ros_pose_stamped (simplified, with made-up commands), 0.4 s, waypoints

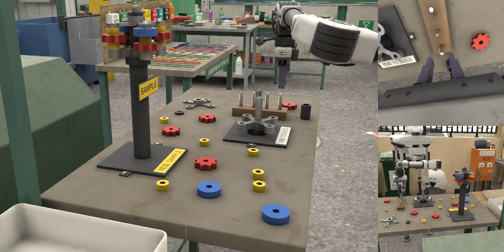R 625 -299 970, 0 0 -100, -28 -96 0, 34. Base. Camera 903 983 1265, 2 -94 -33, -100 -2 0
pose: {position: {x: 0.6254, y: -0.2992, z: 0.9700}, orientation: {x: -0.990, y: 0.144, z: 0.002, w: 0.001}}
gripper: {position: 0.0337}
base: {forward: 0.0000, left: 0.0000, turn_left: 0.000}

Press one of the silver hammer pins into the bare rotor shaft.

pose: {position: {x: 0.6263, y: -0.2998, z: 0.9592}, orientation: {x: -0.989, y: 0.148, z: 0.002, w: 0.001}}
